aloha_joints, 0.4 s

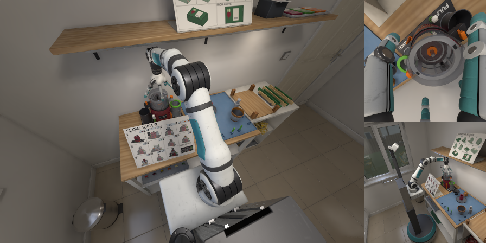R joints -6 37 69 -1 70 10, 719 69 312, 6 -1 -100, 100 -6 6, 152, tips 0 -82 150, 106 -34 135, 50 69 149, -50 69 149, -106 -34 135. Torso joints 777. Base. Head -20 52. Camera 14 162 856, 58 -21 -79, -34 -94 0
[-0.107, 0.654, 1.200, -0.015, 1.225, 0.172, 0.96, 0.000, -0.082, 0.150, 0.106, -0.034, 0.135, 0.050, 0.069, 0.149, -0.050, 0.069, 0.149, -0.106, -0.034, 0.135, 0.777, 0.000, 0.000, 0.000, -0.349, 0.907]

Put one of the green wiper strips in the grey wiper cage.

[-0.093, 0.596, 1.287, -0.013, 1.166, 0.192, 0.98, 0.000, -0.084, 0.147, 0.113, -0.037, 0.129, 0.049, 0.069, 0.147, -0.050, 0.068, 0.147, -0.112, -0.037, 0.129, 0.777, 0.000, 0.000, 0.000, -0.348, 0.907]
